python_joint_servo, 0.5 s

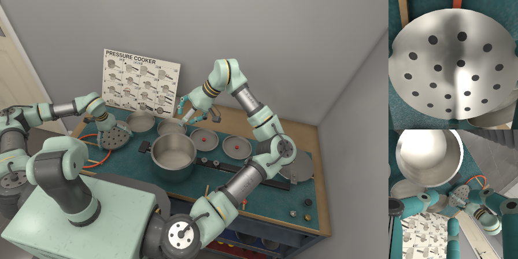R joints 96 39 -66 96 -100 118 98, 457 -116 336, -16 47 -87, -27 82 50, 46, tips 0 -31 146, 27 16 147, -26 15 146. L joints 73 51 -82 106 -133 93 66, 511 244 48, 15 -12 -98, 77 63 4, 142, tips 0 87 143, 75 -43 143, -76 -43 143. Torso joints 302. Base. Camera -120 -245 976, 64 10 -76, 24 -97 7
right.servo_j([1.680, 0.678, -1.148, 1.667, -1.741, 2.062, 1.709])
right.gripper.move(0.046)
right.move_thumb(0.000, -0.031, 0.146)
right.move_index(0.027, 0.016, 0.147)
right.move_middle(-0.026, 0.015, 0.146)
left.servo_j([1.276, 0.883, -1.423, 1.843, -2.313, 1.621, 1.156])
left.gripper.move(0.142)
left.move_thumb(0.000, 0.087, 0.143)
left.move_index(0.075, -0.043, 0.143)
left.move_middle(-0.076, -0.043, 0.143)
torso.move(0.302)
base.move(0.000, 0.000, 0.000)

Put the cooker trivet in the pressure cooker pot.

right.servo_j([1.681, 0.678, -1.148, 1.668, -1.741, 2.063, 1.710])
left.servo_j([1.303, 0.888, -1.418, 1.857, -2.303, 1.648, 1.151])
left.move_thumb(0.000, 0.075, 0.147)
left.move_index(0.057, -0.033, 0.150)
left.move_middle(-0.058, -0.033, 0.150)
